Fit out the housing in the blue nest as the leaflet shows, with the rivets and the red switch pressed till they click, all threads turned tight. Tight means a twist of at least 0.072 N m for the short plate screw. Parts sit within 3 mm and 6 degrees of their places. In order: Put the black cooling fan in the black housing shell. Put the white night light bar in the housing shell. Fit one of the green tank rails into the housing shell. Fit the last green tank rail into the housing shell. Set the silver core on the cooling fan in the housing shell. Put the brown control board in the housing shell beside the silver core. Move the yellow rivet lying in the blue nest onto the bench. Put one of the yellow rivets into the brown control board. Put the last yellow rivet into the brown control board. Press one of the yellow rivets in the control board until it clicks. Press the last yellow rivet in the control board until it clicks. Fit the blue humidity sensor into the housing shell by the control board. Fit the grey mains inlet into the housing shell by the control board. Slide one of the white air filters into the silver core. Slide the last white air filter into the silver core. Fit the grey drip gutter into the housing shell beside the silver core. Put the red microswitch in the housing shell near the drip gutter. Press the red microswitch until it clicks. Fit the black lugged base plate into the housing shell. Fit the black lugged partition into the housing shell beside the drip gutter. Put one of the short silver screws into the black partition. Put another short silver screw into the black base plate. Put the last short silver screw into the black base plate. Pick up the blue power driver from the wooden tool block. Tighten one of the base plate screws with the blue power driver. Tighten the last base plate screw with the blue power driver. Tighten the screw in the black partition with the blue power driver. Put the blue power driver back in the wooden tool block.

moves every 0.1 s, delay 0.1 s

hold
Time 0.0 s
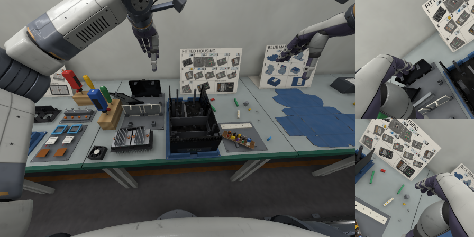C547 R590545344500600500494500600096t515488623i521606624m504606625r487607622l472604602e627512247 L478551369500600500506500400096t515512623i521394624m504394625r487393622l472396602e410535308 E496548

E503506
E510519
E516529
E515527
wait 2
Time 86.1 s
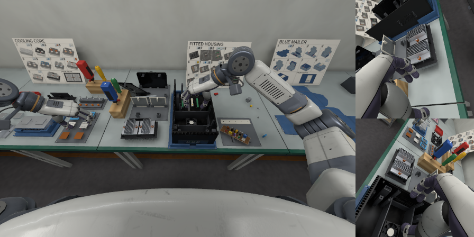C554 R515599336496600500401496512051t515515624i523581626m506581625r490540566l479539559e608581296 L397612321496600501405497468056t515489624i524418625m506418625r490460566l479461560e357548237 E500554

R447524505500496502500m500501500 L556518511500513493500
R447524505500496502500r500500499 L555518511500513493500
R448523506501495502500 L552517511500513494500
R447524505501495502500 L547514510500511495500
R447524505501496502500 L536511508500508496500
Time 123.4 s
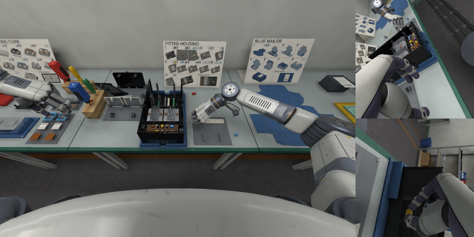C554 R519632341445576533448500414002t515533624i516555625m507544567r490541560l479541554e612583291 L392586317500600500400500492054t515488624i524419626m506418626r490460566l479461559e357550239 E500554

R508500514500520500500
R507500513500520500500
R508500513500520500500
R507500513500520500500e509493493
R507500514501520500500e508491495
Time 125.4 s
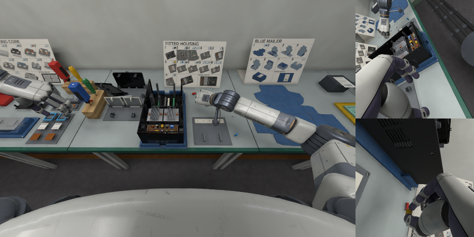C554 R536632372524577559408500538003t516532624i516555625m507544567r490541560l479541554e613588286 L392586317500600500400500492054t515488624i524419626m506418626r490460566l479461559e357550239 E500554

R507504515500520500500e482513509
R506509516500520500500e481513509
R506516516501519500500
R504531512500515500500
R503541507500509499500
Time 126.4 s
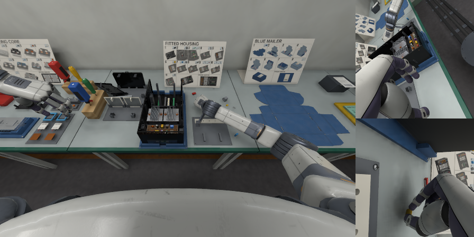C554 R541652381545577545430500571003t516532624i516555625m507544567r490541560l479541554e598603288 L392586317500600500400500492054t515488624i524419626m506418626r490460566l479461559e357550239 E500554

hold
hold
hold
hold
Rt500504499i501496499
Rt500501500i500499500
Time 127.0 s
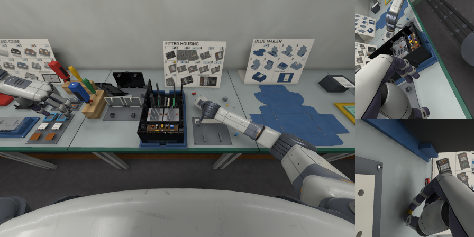C554 R541653381545577546430499571003t516532624i516555625m507544567r490541560l479541554e598604288 L392586317500600500400500492054t515488624i524419626m506418626r490460566l479461559e357550239 E500554

Rt500499500i500501500
Rt500497500i499503500
Rt500495500i499505500
Rt500493500i499512500m500500502r500500502l500500502
Rt500497500i499511499
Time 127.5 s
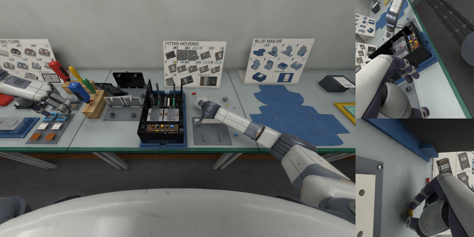C554 R541653381545577545430500571007t516529624i516558626m507544567r490541560l479541554e598604288 L392586317500600500400500492054t515488624i524419626m506418626r490460566l479461559e357550239 E500554

Ri500506500m500500502
R500499500t500501500i500501500m500500502r500500502l500500502
R500494500m500500502
R500488500m500500502r500500502l500500502
R500482500m500500502r500500502
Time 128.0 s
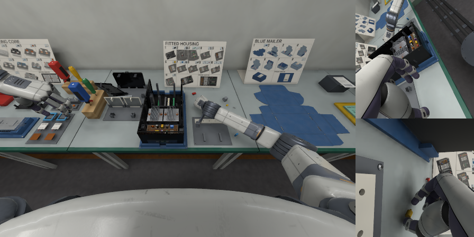C554 R541653381545577545430500571015t515526624i515568625m507544570r490541563l478541557e598604288 L392586317500600500400500492054t515488624i524419626m506418626r490460566l479461559e357550239 E500554

R500478500l500499501e505490505
R499477500m499500502r500500502e505489506
R500481500r500499501l500499501
R500489500
Rm500499501
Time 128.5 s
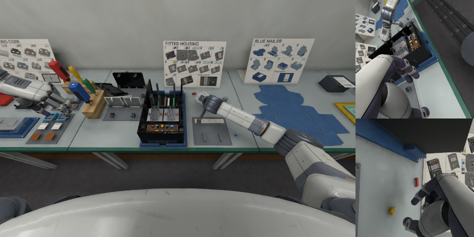C554 R541643380545577546429499571015t515526624i515567625m506544573r490541566l478540559e600599290 L392586317500600500400500492054t515488624i524419626m506418626r490460566l479461559e357550239 E500554

hold
hold
R510500502501503499500t500503499i500497499l501500500
R522501503502506497500t500508498i501493498m500500498r500500498l501500499
R537502505503509495500t500503500i500498500m500501500r499500500l501500500
R544503506504511494500t500507499i500494499m500500498r500501499l500500499
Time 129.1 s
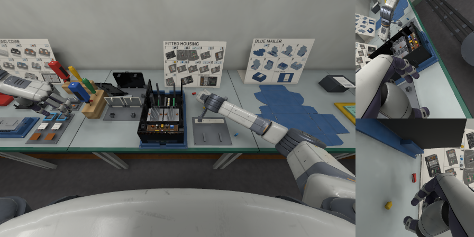C554 R545642381548575545432500574009t515529623i516564624m506543574r490540565l479539559e602599289 L392586317500600500400500492054t515488624i524419626m506418626r490460566l479461559e357550239 E500554

R550504507504513494500t501512497i501488497m500500497r500500497l500500497
R551504507505513494500t499495501i499503501m500500501r500500501l500500501
R550503508505512494500t499491502i499508502e509497494
R547504507504512494500r500500502l500500502e508496495
R537503506503510495500r500500501
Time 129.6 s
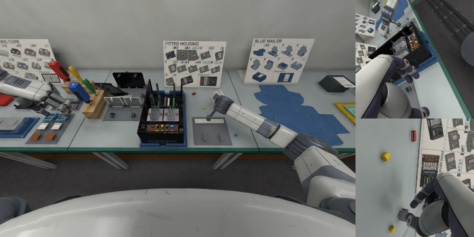C554 R567643384562568539447500585003t515534623i516560624m506543572r490540565l479539558e606599285 L392586317500600500400500492054t515488624i524419626m506418626r490460566l479461559e357550239 E500554

R526502503502507496500
R514501502
hold
hold
hold
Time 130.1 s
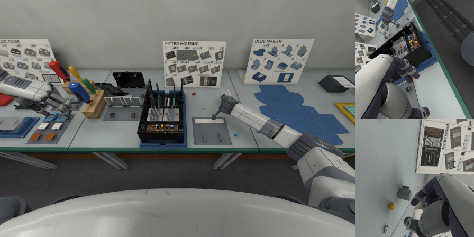C554 R581644386571562533458500591012t515527624i515566625m506544574r490540566l479539559e608598284 L392586317500600500400500492054t515488624i524419626m506418626r490460566l479461559e357550239 E500554

R499509499
R500518499
R500522499
R500517500
R500515499
R499513499
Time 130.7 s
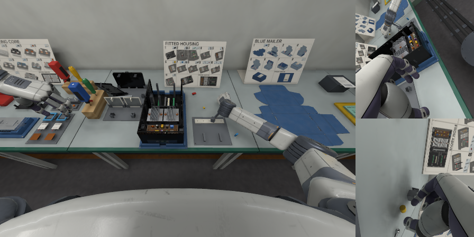C554 R581651385571562533458500591012t515527624i515566625m506544574r490540566l479539559e606601283 L392586316500600500400500492054t515488624i524419626m506418626r490460566l479461559e357550239 E500554

R500508500
hold
hold
Rt500506500i500496500
hold
Rt500506500i500495500
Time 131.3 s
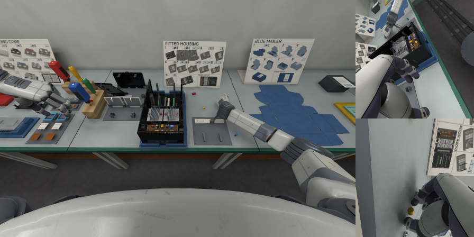C554 R581654385571562533458500591011t514528625i515565625m506544574r490540566l479539559e605602283 L392586317500600500400500492054t515488624i524419626m506418626r490460566l479461559e357550239 E500554

Rt501505500i501495500
Rt501505500i501494500
Rt501505500i501494500
Rt500503500
Rt500504498i501494498r500500499
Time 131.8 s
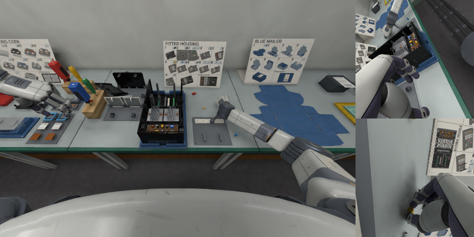C554 R581654385571562534457500591001t515536625i516560626m506543574r490540566l479539559e605602283 L392586317500600500400500492054t515488624i524419626m506418626r490460566l479461559e357550239 E500554

Rt501507497i502491496m500500497r500500497l500500497
Rl501500497
Rt501509498i501491498m500500497r500500497
R500498500i501491498m500500497r500500497l501501498
R500495500m500500497r500500497l500500498
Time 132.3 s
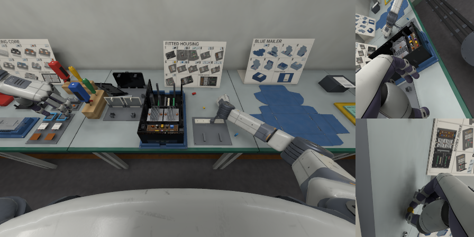C554 R581654385571562534458500591000t515537624i516559625m506544571r490540563l479539557e605602283 L392586317500600500400500492054t515488624i524419626m506418626r490460566l479461559e357550239 E500554

R501490500t500507498i501492498m500500497r500500497l500500498
R500487500t500505498i501494498m500500497r500501498l500501498
R500485500m500500498l500501499
R499485500t501506498m500500499
R500490501t501507498m500500501r499501501l500500501
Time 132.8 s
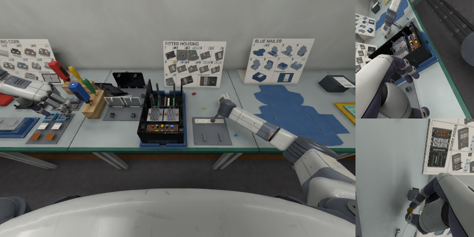C554 R581650385571562533457500591000t515536625i516558626m506544567r490541559l479541553e606601283 L392586317500600500400500492054t515488624i524419626m506418626r490460566l479461559e357550239 E500554

hold
hold
hold
R500487499
R500472499e508488503
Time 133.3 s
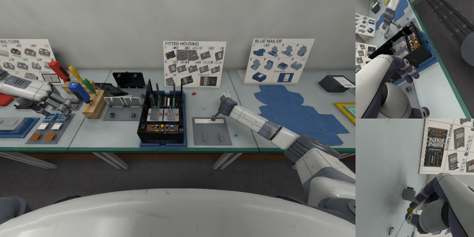C554 R581647385571562533458500591000t515536625i516558626m506544568r490541560l478541554e607600283 L392586317500600500400500492054t515488624i524419626m506418626r490460566l479461559e357550239 E500554

R500455500e511481505
R499448500500499500500e512479505
R497441497499497501500e513477504
R493443494498495502500e514477502
R486453489495490505500
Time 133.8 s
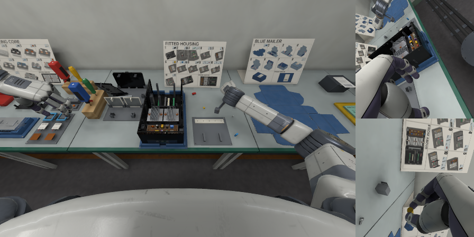C554 R581626385570562535456500590000t515536625i516558626m506544568r490541560l478541554e612592285 L392586317500600500400500492054t515488624i524419626m506418626r490460566l479461559e357550239 E500554

R481466485493486507500
R479479482492483508500
R479487483493482508500
R479494483492482509500t501508498
R479498483492483509500i501493498
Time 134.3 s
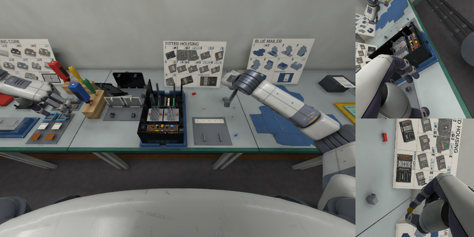C554 R571610378554573543436503577000t515536625i516558626m506544568r490541560l478541554e619583282 L392586317500600500400500492054t515488624i524419626m506418626r490460566l479461559e357550239 E500554

R479499483492483509500t501509498i501492498m500500499r500501499l501500499
R479499484492483508500m500500498r500501498
R479499484491482508500l500500498
R478500484490482507500i502491497m500500498r500500498
R478500484490482507500
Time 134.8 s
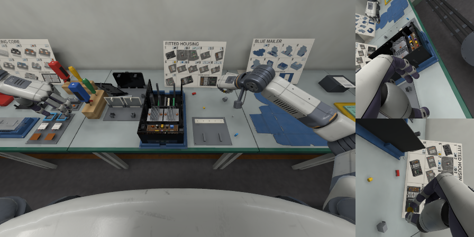C554 R559610370530585544416501554000t515537625i516559626m506544566r490542559l479541553e623579279 L392586317500600500400500492054t515488624i524419626m506418626r490460566l479461559e357550239 E500554

R478500484490483506500
R478500484490483505500i501492497
R478500484489483504500t500507498i500493498
R477500485489482504500t500506498i500495498m500500501r500500501l501500501
R477500485489482503500m500500502r500500502
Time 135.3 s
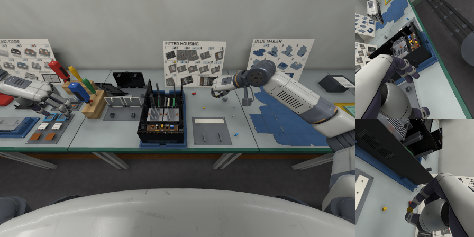C554 R548610361509593535404500526000t515537625i516558626m506544565r490542558l478541552e622578282 L392586317500600500400500492054t515488624i524419626m506418626r490460566l479461559e357550239 E500554

R477500485488483503500l501500502
R478500485488483502500m500500502
R478500485488483501500
R477500485489483500500
R476500486489483500500
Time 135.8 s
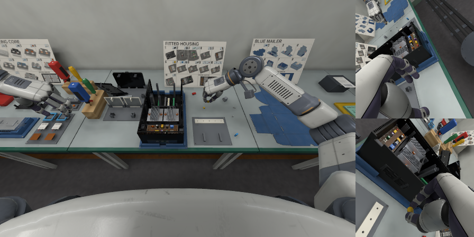C554 R536610353497599517400498497000t515537625i516559626m507544567r490542560l479541554e614579290 L392586317500600500400500492054t515488624i524419626m506418626r490460566l479461559e357550239 E500554

R476500486488483499500
R476500485488482498500e474498523
R476501485489482498500e473497522
R476500485489483497500
R475500485489483496500
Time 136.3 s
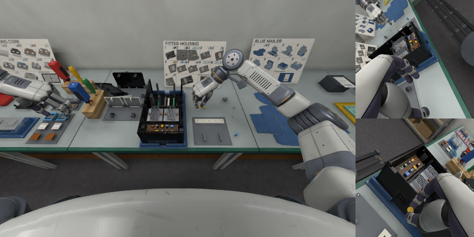C554 R524610345497600496406496467000t515537625i516559626m507544568r490542560l479541554e602579301 L392586316500600500400500492054t515488624i524419626m506418626r490460566l479461559e357550239 E500554

R475500485490483496500
R475501485490483495500
R475501484490483494500
R474501484490483494500
R474501484490482494500e459493515
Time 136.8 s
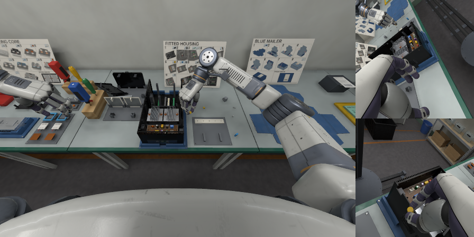C554 R512610337508597479419494442000t515537625i516559626m507544568r490542560l479541554e585579311 L392586317500600500400500492054t515488624i524419626m506418626r490460566l479461559e357550239 E500554

R475501485490483494500e460486515
R475505484490483494500e460482514
R476512485491484494500e459484511
R481527488493487495500e463494506
R487540492496491497500e473508499
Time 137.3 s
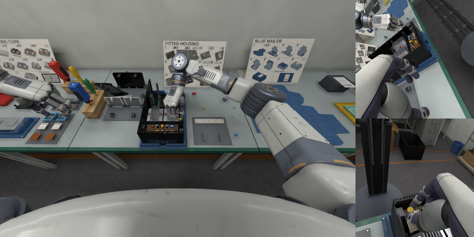C554 R500612328526591468439490422000t515537625i516559626m507544568r490542560l479541554e565573318 L392586316500600500400500492054t515488624i524419626m506418626r490460566l479461559e357550239 E500554

R495542496498496499500e483516497
R499532499
R500518500
R500507500
hold
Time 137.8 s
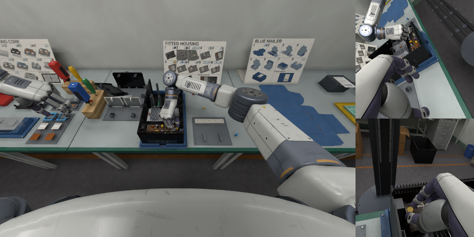C554 R497628326531589466445488418000t515537625i516559626m507544568r490542560l479541554e556578317 L392586316500600500400500492054t515488624i524419626m506418626r490460566l479461559e357550239 E500554

hold
hold
R500500501
R500501501
R499501501
R499502501
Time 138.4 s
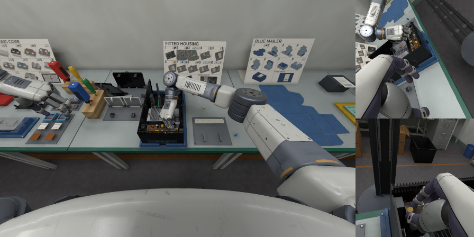C554 R497629327531589467445488418000t515537625i516559626m507544568r490542560l479541554e556578317 L392586317500600500400500492054t515488624i524419626m506418626r490460566l479461559e357550239 E500554

hold
R500502500
hold
R500502500
R500502500
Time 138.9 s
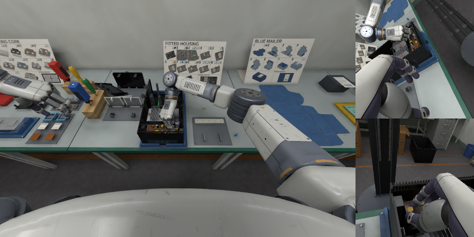C554 R497629327531589467445488418000t515537625i516559626m507544568r490542560l479541554e555578317 L392586317500600500400500492054t515488624i524419626m506418626r490460566l479461559e357550239 E500554

hold
R500502500t500507498i501493499
Rt500508497i501493498m500500499
R500502501t500509497i501492498r500500499l500500499
R500503501m500500498r500500498
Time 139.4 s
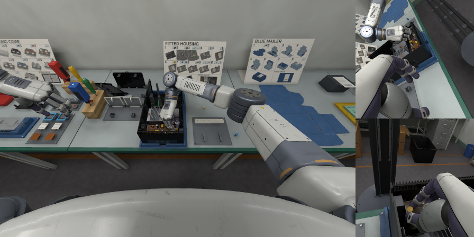C554 R497629327531589466445488418000t515537625i516559626m507544568r490542560l479541554e555578317 L392586317500600500400500492054t515488624i524419626m506418626r490460566l479461559e357550239 E500554

Rl500500498
R500503500i502491497m500500498
hold
hold
R500500500
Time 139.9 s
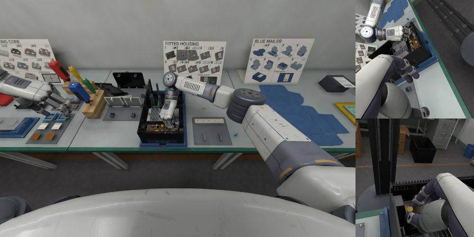C554 R497629327531589466445488418000t516537624i516558626m507544565r490542558l478541552e555578317 L392586317500600500400500492054t515488624i524419626m506418626r490460566l479461559e357550239 E500554

R500498500
R500497500
R500496500t499508498i500493498r500501499l500501500
R500496500t500506499i500495499m500500501r500500501l500500501
Rt500506498m500500502
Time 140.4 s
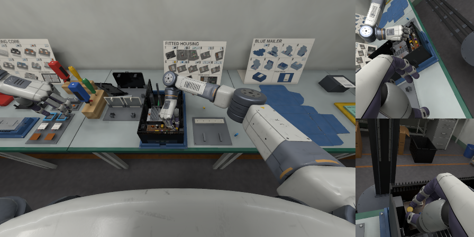C554 R497628327531589467445488418000t515537624i516558626m507544565r490542558l478541552e555578317 L392586316500600500400500492054t515488624i524419626m506418626r490460566l479461559e357550239 E500554

Rr500499502l501499502
Ri501493498m500500502
hold
R500501500
R500502500
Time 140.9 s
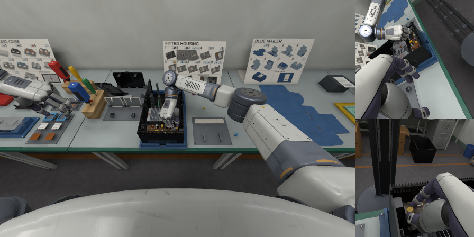C554 R497628327531589467445488418000t515537624i516559626m507544567r490541560l479540554e555578317 L392586317500600500400500492054t515488624i524419626m506418626r490460566l479461559e357550239 E500554

R500503500
R501504500
R501503500500499500500
R500502500
R499502500
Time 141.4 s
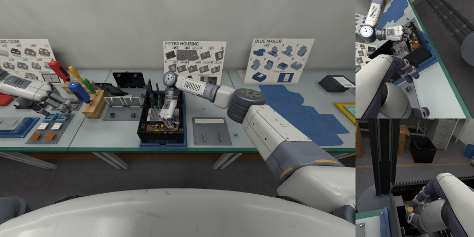C554 R497629327531589467445488418000t515537624i516559626m507544568r490541560l479540554e555578317 L392586317500600500400500492054t515488624i524419626m506418626r490460566l479461559e357550239 E500554

R500503500
hold
hold
R501502500t500507498i501493498
R501503501t500508498i501492498m500500499
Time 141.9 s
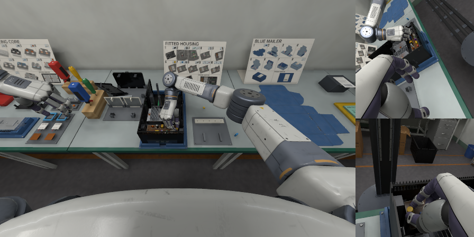C554 R497629327531589467445488417000t515537624i516559626m507544568r490541560l479540554e555579317 L392586317500600500400500492054t515488624i524419626m506418626r490460566l479461559e357550239 E500554

Rr500501499l500501499
R500501501t501507498m500500498
R500501500t500507498i501491497
Rt500508498i502490497r500500499l500500499
R501502499m500500499
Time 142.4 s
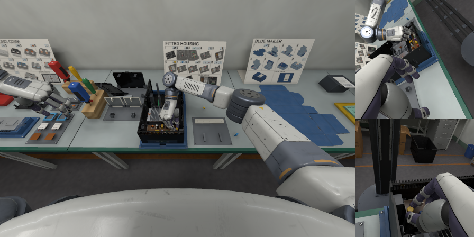C554 R497630327531589467445488417000t515538624i516559626m507544566r490542559l478541553e554579317 L392586317500600500400500492054t515488624i524419626m506418626r490460566l479461559e357550239 E500554

Rr500500499
hold
hold
R500502499
hold
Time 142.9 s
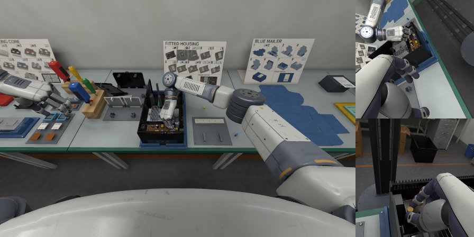C554 R497630327531589467445488417000t516537625i516559626m507544565r490542558l478541553e555579317 L392586317500600500400500492054t515488624i524419626m506418626r490460566l479461559e357550239 E500554

R499502499
hold
hold
hold
Rt499504499i500496499
Rt499500500i500499500
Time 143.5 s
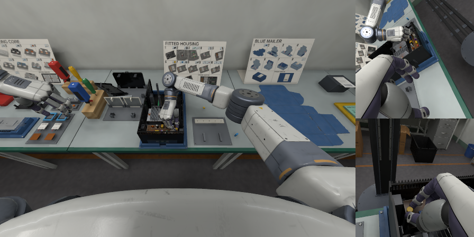C554 R496630327531589467445489417000t516537625i516558626m507544565r490542558l478541553e554579317 L392586317500600500400500492054t515488624i524419626m506418626r490460566l479461559e357550239 E500554

Rt500498500i500502500
Rt500495500i500504500
Rt500494500i500506499m500500502r500500502l500500502
Rt499494500i499505499m500499505r500499505l500500503
Rt498494500i499505500m500500504
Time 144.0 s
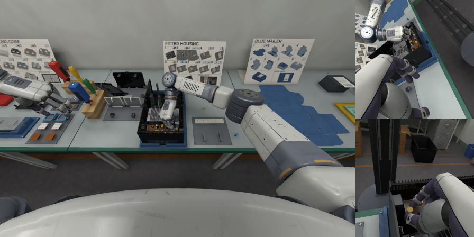C554 R496630327531589467445488417002t517535624i516560626m507544565r490542558l478541553e554579317 L392586317500600500400500492054t515488624i524419626m506418626r490460566l479461559e357550239 E500554

Ri498505500m499501504r500500503l500500503
R500498501t497495501i498505501m499501503r500500502
R500492501t498501500i499501500m500500504r500499503l501498503
R499482501t500507498i501495499m500499500r500499500l501499500
R498473500t501509498i501494499m500500497r500500497l501500498e504483505
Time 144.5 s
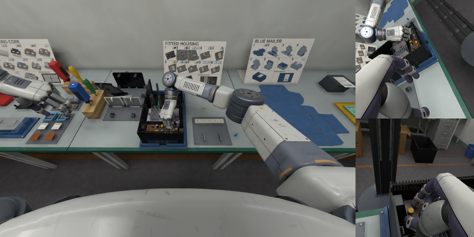C554 R497629327531589467445488417009t515530624i515563625m506544571r490541564l478541557e554578317 L391586317500600500400500492054t515488624i524419626m506418626r490460566l479461559e357550239 E500554

R496470501t501505499i501496499m500500497r500500497e500476507
R492474504t500502500m500500497r500500497l500500498e493477506
R491483505t500493502i499505502m500500502r500500504l500500502e490486503
R495492503i499504502
R499498501i499504501r499501503l500500503
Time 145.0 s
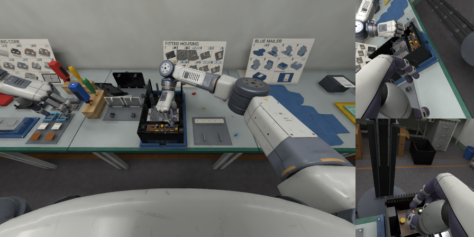C554 R494617328531589467445488417000t515537623i516559624m506544569r490540562l479540556e553569319 L392586317500600500400500492054t515488624i524419626m506418626r490460566l479461559e357550239 E500554

Rm500500502r500500501
Rm500500502
R500499500t499496500i499504500m500500502l500499501
R502491502501501501500m500500502
R506483505503502503500t500497500
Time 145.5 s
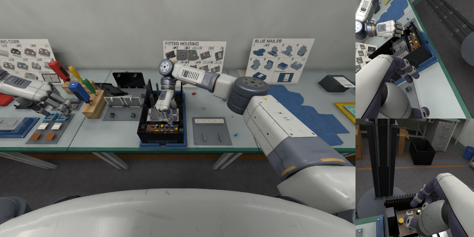C554 R494616329531589467445488417008t515530625i515563625m506544573r490540566l478540559e553569319 L392586317500600500400500492054t515488624i524419626m506418626r490460566l479461559e357550239 E500554

R514484512506503507500t500499500i500501500
R521492518510505511500
R525498522512506513500
R526499523513506514500e544497494
R526500523512506514500e542498492
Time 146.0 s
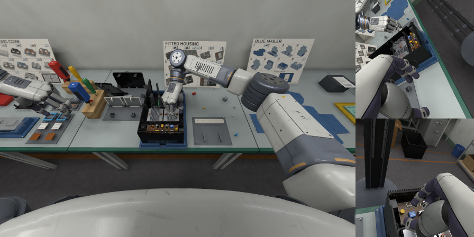C554 R500611335517596477441491419012t515527625i515566625m506544575r490540566l478539559e566566319 L392586317500600500400500492054t515488624i524419626m506418626r490460566l479461559e357550239 E500554

R526500522512506513500
R526500522513506513500
R526500522514506513500
R526500522514506513500
R526500522513506513500
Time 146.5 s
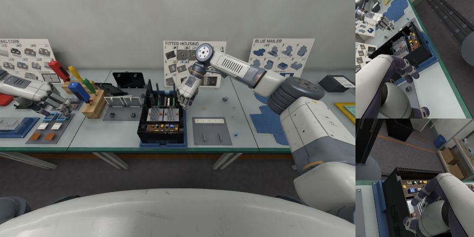C554 R512611347493600499435495424012t515527625i515566625m506544575r490540566l478539559e586567313 L392586317500600500400500492054t515488624i524419626m506418626r490460566l479461559e357550239 E500554

R525500522514506513500
R525502523514506513500e530506481
R525501522515506512500
R525501522515506511500
R525501522515506511500
